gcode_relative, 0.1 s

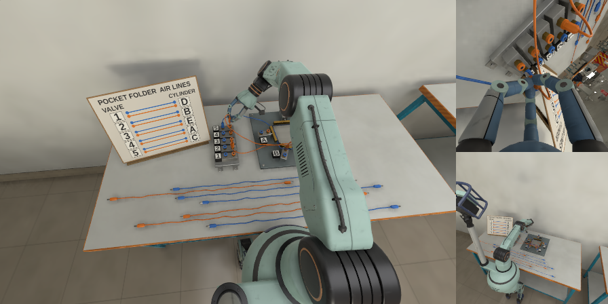R 590 138 907, -31 64 -70, -32 62 71, 1, tips 0 -5 143, 10 2 145, -10 2 145. Base. Head -5 60. Camera 35 204 1551, 50 -4 -87, -9 -100 0

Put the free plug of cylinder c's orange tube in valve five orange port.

G91 G1 X-0.3 Y-2.2 Z-3.1 A0.0 B0.0 C0.0 S0.0
